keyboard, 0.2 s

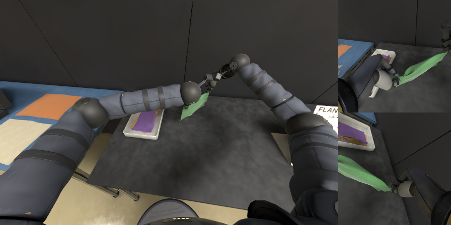R 234 390 559, 10 99 7, -59 1 81, 0, tips 11 41 125, 17 51 126, 6 45 63, -10 43 56, -22 42 51. L 78 395 434, 30 93 21, 57 0 -82, 0, tips 14 -30 124, 18 -44 123, 7 -45 63, -10 -43 56, -22 -42 51. Base. Head -8 46. Camera 581, 0 72 70, 100 0 0

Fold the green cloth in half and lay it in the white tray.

R> a3 r1 w8 q4 L> d8 r1 s3 q4
